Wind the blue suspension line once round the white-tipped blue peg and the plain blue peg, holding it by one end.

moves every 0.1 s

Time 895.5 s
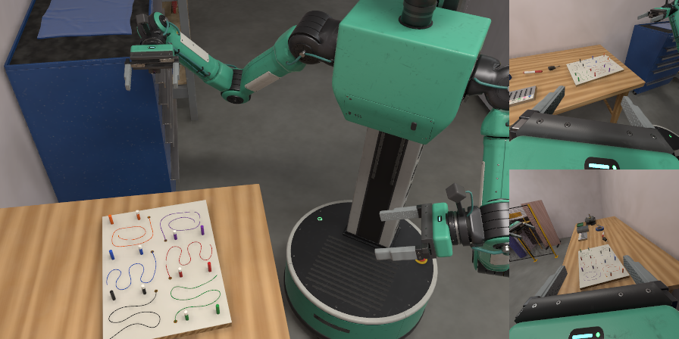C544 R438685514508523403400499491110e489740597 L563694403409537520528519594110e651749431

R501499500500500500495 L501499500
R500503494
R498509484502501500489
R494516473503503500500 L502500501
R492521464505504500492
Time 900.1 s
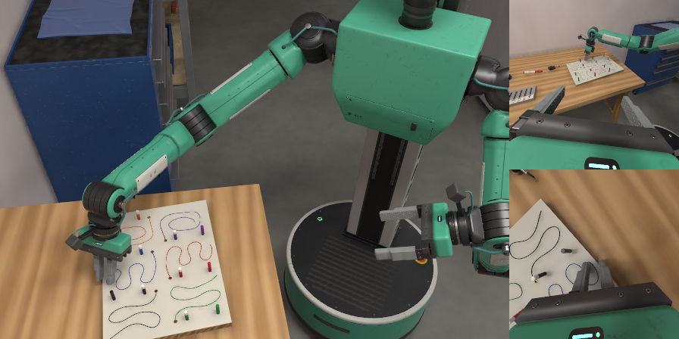C544 R416754413489593466405500531019e461716516 L563694403409538520528519594110e651749431

hold
R501501501500500500500
hold
R501501501500500500481
hold
hold
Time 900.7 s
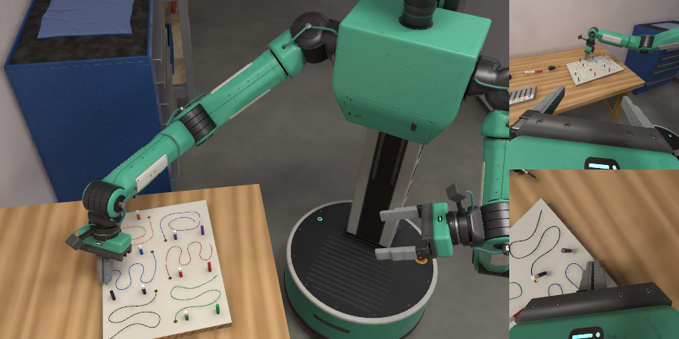C544 R416754413489593466405500531000e461717516 L563694403409537520528519594110e651749431

hold
R501500501
R500495502499500500500
R499490504498500501500
R496487507497501502500
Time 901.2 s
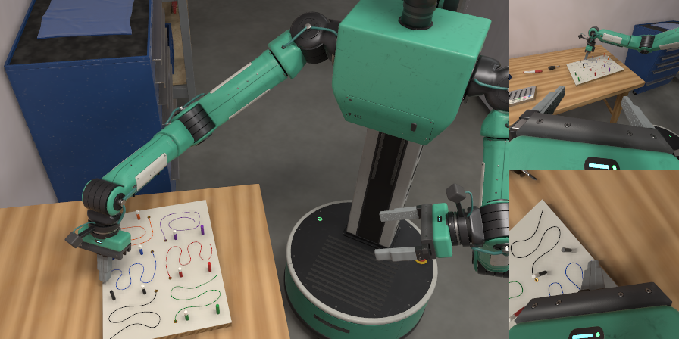C544 R416753414489593465405500531000e461717518 L563694403409538520528519594110e651749431

R495489509496501501500e499503508
R497494506
hold
hold
hold
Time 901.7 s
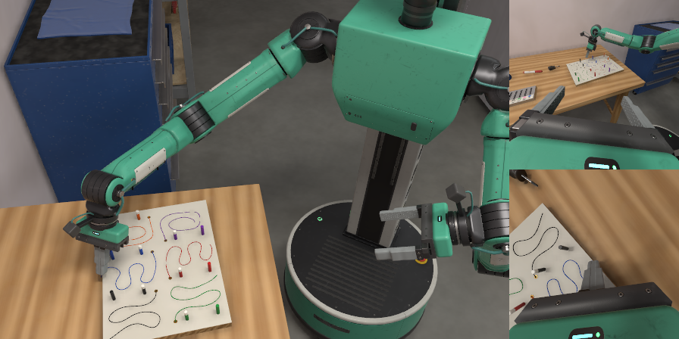C544 R414750416487591461405500532000e460717521 L563694403409538520528519594110e651749431

R496498509499500501500
R490498518497501502500
R486498525496502501500
R487498528497502501500
R494498530
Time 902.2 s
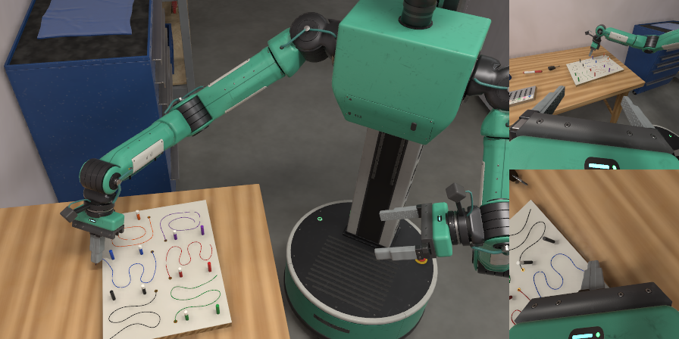C544 R409750424485590458406500534000e458719531 L563694403409537520528519594110e651749431

R504498530500501500500
R514498526501502499500
R523498521502502499500e502507521
R529499514
R532500509501501500500
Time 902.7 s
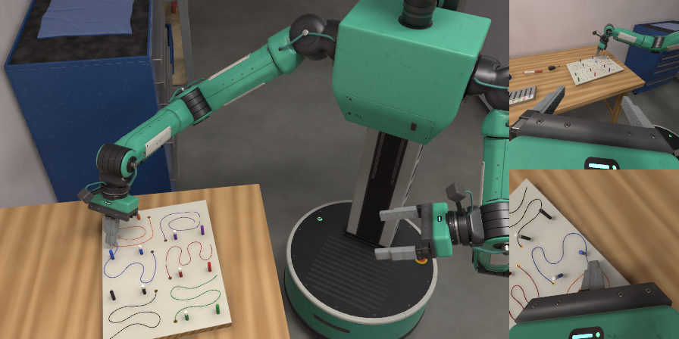C544 R417750439484590459407500536000e458722546 L563694403409538520528519594110e651749431

R532499508501502500500
R533499507502502499500
R534499505
R533499503501502500500
R530499495501502500500
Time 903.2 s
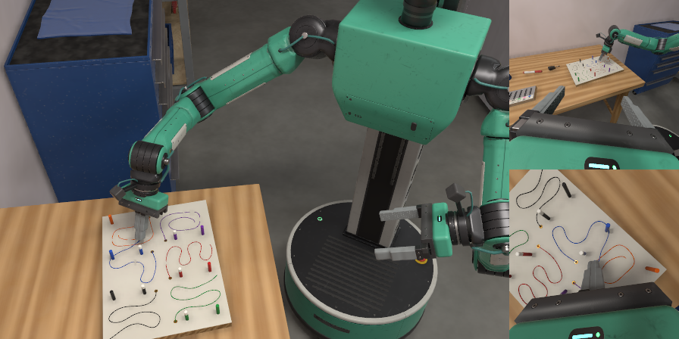C544 R434750442483591462408500540000e459724552 L563694403409538520528519594110e651749431

R528500486501501499500
R521500476500501500500
R514499470499502500500e509509467
R511499464499502500500
R511499459499502501500
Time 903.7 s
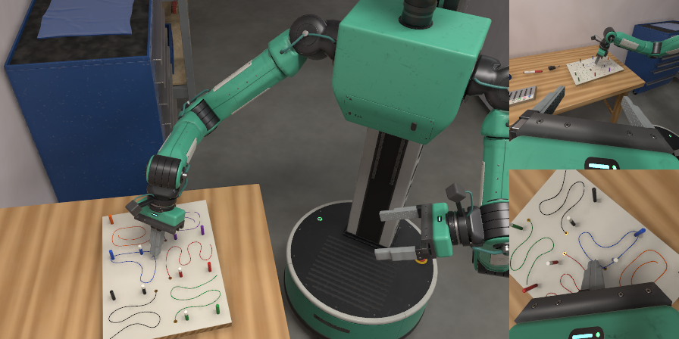C544 R445750428483591462409500542000e463728538 L563694403409538520528519594110e651749431

R511498457499503501500
R511499457
R510499458499502501500
R510499460498502501500
R509500464498502501500
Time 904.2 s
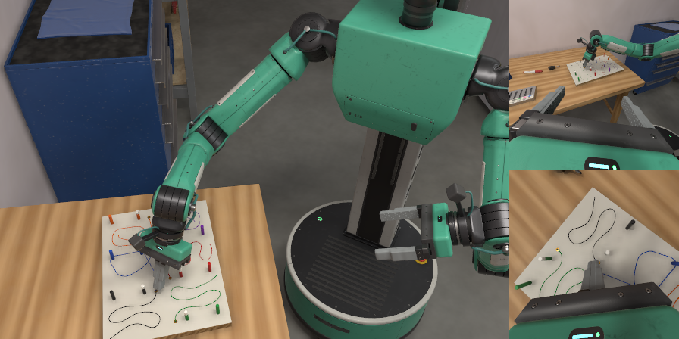C544 R450750404480590462411500546000e469727515 L563694403409538520528519594110e651749431

R508502469499502501500
R506503475
R505502481499501500500
R503502487e503494488
R502500491499501501500e498492493
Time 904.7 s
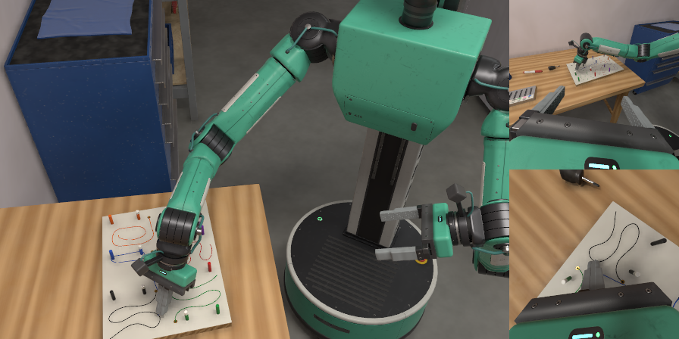C544 R453752391479590461412500548000e474724503 L563694403409537520528519594110e651749431

R501500497
R501499500499500500500
hold
hold
R500498501500500500522
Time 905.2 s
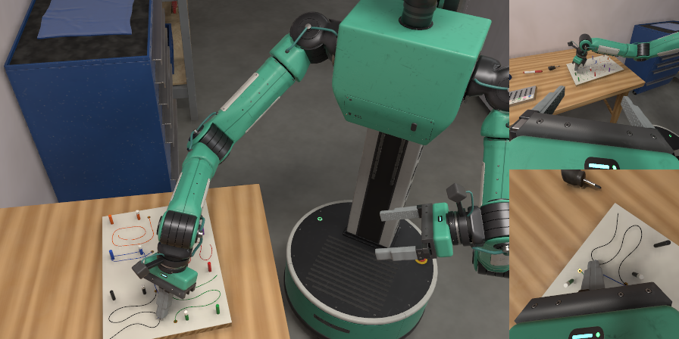C544 R453752390478589461413500549000e473723503 L563694403409537520528519594110e651749431

hold
hold
hold
R501498501500500500513
R501492501
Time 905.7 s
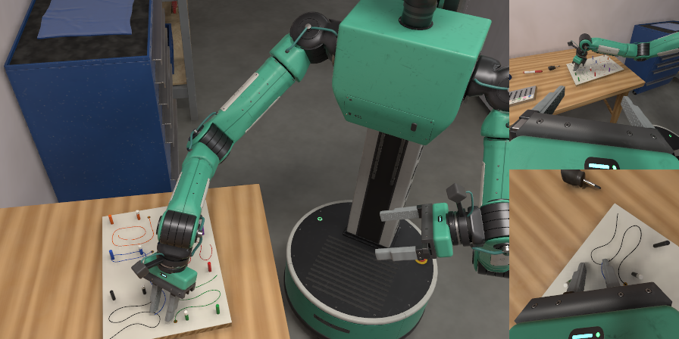C544 R453752390478589461413500549035e473723503 L563694403409537520528519594110e651749431

R501484501
R502475502
R503469503
R504463506
R506460509
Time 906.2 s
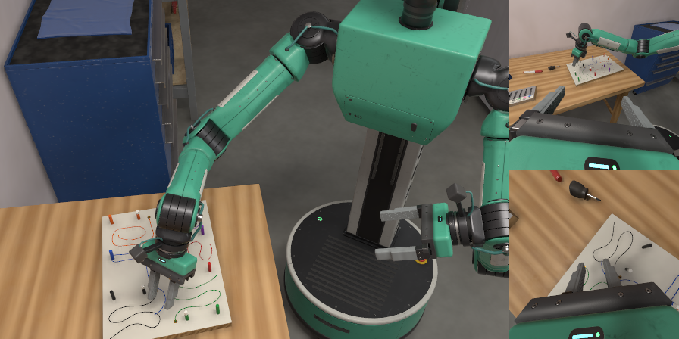C544 R454738392478589461413500549035e470718502 L563694403409537520528519594110e651749431

R507462513
R508465515
R508472514
R507478511e490487505
R504488507e492489504
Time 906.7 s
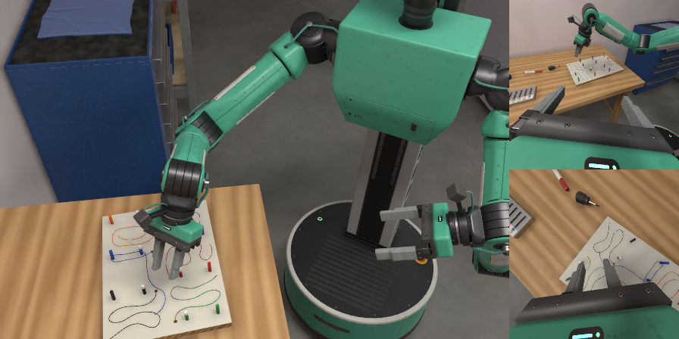C544 R458721398478589461413500549035e465712504 L563694403409537520528519594110e651749431

Re498496501
hold
hold
hold
hold
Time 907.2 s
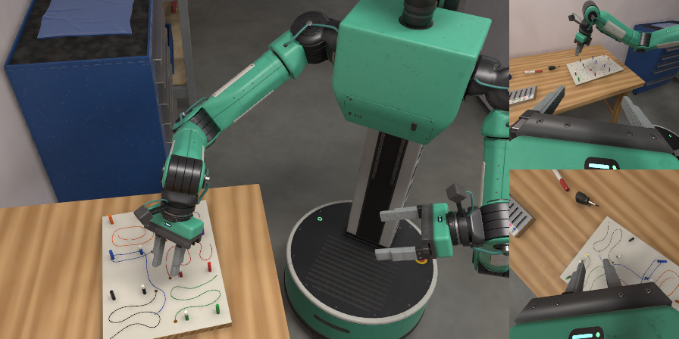C544 R458721399478589461413500549035e464711505 L563694403409537520528519594110e651749431

hold
hold
hold
hold
hold
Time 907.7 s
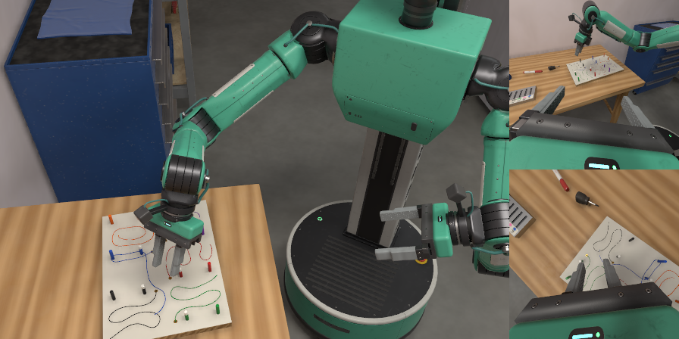C544 R458721399478589461413500549035e464711505 L563694403409537520528519594110e651749431

done
